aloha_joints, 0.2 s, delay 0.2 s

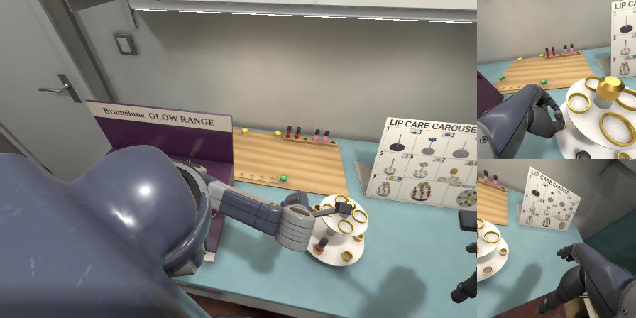R joints -32 43 20 113 -23 -115 -5, 479 -116 256, 0 0 -100, 100 0 0, 96, tips 15 -12 123, 21 106 124, 4 106 125, -13 107 122, -28 104 102. L joints 57 50 -110 122 1 -97 128, 441 166 107, 38 -26 -88, -57 -82 0, 5, tips 15 -32 124, 16 -61 125, 7 -45 63, -10 -43 56, -22 -42 51. Torso joints 623. Base. Head 51 46. Camera 85 64 666, 44 54 -72, 77 -63 0
[0.995, 0.867, -1.913, 2.122, 0.013, -1.687, 2.233, 0.06, 0.015, -0.032, 0.124, 0.016, -0.061, 0.125, 0.007, -0.045, 0.063, -0.010, -0.043, 0.056, -0.022, -0.042, 0.051, -0.560, 0.756, 0.344, 1.976, -0.410, -2.005, -0.081, 1.00, 0.015, -0.012, 0.123, 0.021, 0.106, 0.124, 0.004, 0.106, 0.125, -0.013, 0.107, 0.122, -0.028, 0.104, 0.102, 0.623, 0.000, 0.000, 0.000, 0.883, 0.797]

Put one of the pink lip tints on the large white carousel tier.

[0.979, 0.879, -1.897, 2.130, 0.029, -1.706, 2.233, 0.11, 0.015, -0.028, 0.124, 0.016, -0.065, 0.125, 0.007, -0.044, 0.064, -0.010, -0.042, 0.056, -0.021, -0.041, 0.051, -0.560, 0.756, 0.344, 1.976, -0.410, -2.006, -0.081, 1.00, 0.015, -0.012, 0.123, 0.021, 0.106, 0.124, 0.004, 0.106, 0.125, -0.013, 0.107, 0.122, -0.028, 0.104, 0.102, 0.623, 0.000, 0.000, 0.000, 0.883, 0.796]
